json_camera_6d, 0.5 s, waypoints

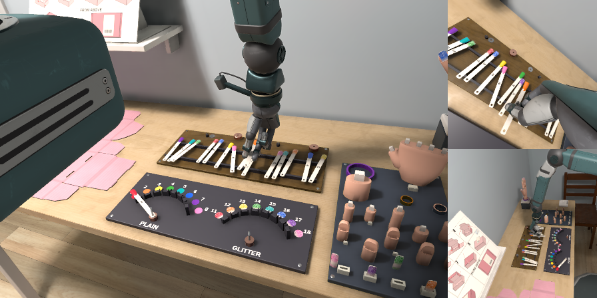R 76 20 699, -19 98 10, 47 0 88, 0, tips 43 46 119, 21 46 120, 5 40 64. Base. Camera 1273, -9 -82 -56
{"arm": {"position": [0.076, 0.020, 0.699], "rotation": [-0.861, -0.214, 0.461, 0.472, 0.001, 0.882], "gripper": 0.000, "thumb": [0.043, 0.046, 0.119], "index": [0.021, 0.046, 0.120], "middle": [0.005, 0.040, 0.064]}, "base": [0.000, 0.000, 0.000]}

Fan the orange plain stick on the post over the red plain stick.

{"arm": {"position": [-0.039, 0.050, 0.667], "rotation": [-0.971, -0.044, 0.237, 0.237, -0.008, 0.971], "gripper": 0.000, "thumb": [0.042, 0.045, 0.120], "index": [0.021, 0.046, 0.120], "middle": [0.005, 0.040, 0.064]}, "base": [0.000, 0.000, 0.000]}
